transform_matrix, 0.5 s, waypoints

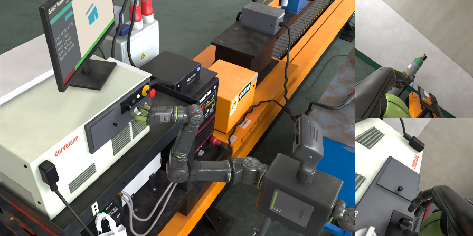R 294 -620 1515, 2 -100 1, 99 2 17, 30, tips 14 26 124, 24 71 125, 6 71 125, -10 40 62, -22 40 56. L 435 327 1391, 47 -87 -15, -88 -45 -15, 96, tips 15 12 123, 21 -106 124, 4 -106 125, -13 -107 122, -28 -104 102. Camera 1120 113 2415, -63 -42 -65, -56 83 1
right matrix: 0.168 0.986 0.017 0.294 -0.005 0.018 -1.000 -0.620 -0.986 0.168 0.008 1.515; gripper: 0.030; thumb: 0.014 0.026 0.124; index: 0.024 0.071 0.125; middle: 0.006 0.071 0.125; ring: -0.010 0.040 0.062; little: -0.022 0.040 0.056
left matrix: -0.064 -0.881 0.468 0.435 -0.206 -0.447 -0.870 0.327 0.976 -0.153 -0.153 1.391; gripper: 0.096; thumb: 0.015 0.012 0.123; index: 0.021 -0.106 0.124; middle: 0.004 -0.106 0.125; ring: -0.013 -0.107 0.122; little: -0.028 -0.104 0.102

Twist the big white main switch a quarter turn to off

right matrix: 0.678 0.735 0.013 0.274 -0.001 0.019 -1.000 -0.612 -0.735 0.678 0.013 1.486; gripper: 0.028; thumb: 0.015 0.025 0.124; index: 0.024 0.069 0.126; middle: 0.006 0.069 0.125; ring: -0.010 0.040 0.065; little: -0.021 0.039 0.060
left matrix: -0.065 -0.881 0.468 0.435 -0.207 -0.447 -0.870 0.326 0.976 -0.153 -0.153 1.391
